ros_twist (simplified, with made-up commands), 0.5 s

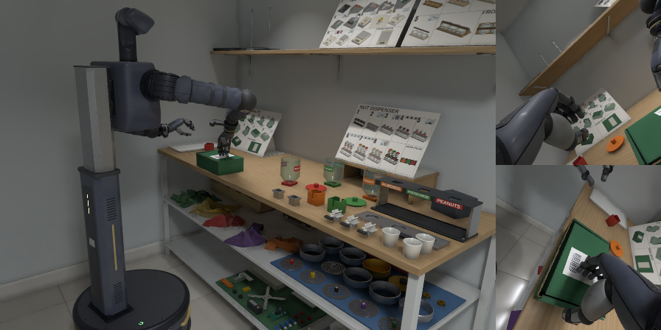R 541 -60 883, -4 -14 -99, 36 92 -14, 71, tips 15 4 124, 21 90 125, 4 90 125, -12 90 122, -28 92 108. L 526 191 972, 83 -16 -53, -51 17 -84, 18, tips 15 -30 124, 21 -63 125, 4 -63 125, -13 -64 121, -28 -66 109. Base. Camera -819 -1461 1354, 72 65 -26, 67 -74 2

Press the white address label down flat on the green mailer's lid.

right_twist: {linear: {x: 0.021, y: -0.004, z: -0.028}, angular: {x: 0.00, y: 0.00, z: 0.00}}
right_gripper: {position: 0.070}
right_thumb: {thumb_x: 0.000, thumb_y: 0.000, thumb_z: 0.000}
right_index: {index_x: 0.000, index_y: 0.000, index_z: 0.000}
right_middle: {middle_x: -0.001, middle_y: -0.002, middle_z: -0.001}
right_ring: {ring_x: 0.000, ring_y: 0.000, ring_z: 0.000}
right_little: {little_x: 0.000, little_y: 0.000, little_z: 0.000}
left_twist: {linear: {x: 0.000, y: 0.000, z: 0.000}, angular: {x: 0.00, y: 0.00, z: 0.00}}
left_gripper: {position: 0.018}
left_thumb: {thumb_x: 0.000, thumb_y: 0.000, thumb_z: 0.000}
left_index: {index_x: 0.000, index_y: 0.000, index_z: 0.000}
left_middle: {middle_x: 0.000, middle_y: 0.000, middle_z: 0.000}
left_ring: {ring_x: 0.000, ring_y: 0.000, ring_z: 0.000}
left_little: {little_x: 0.000, little_y: 0.000, little_z: 0.000}
cmd_vel: {linear: {x: 0.000, y: 0.000}, angular: {z: 0.000}}
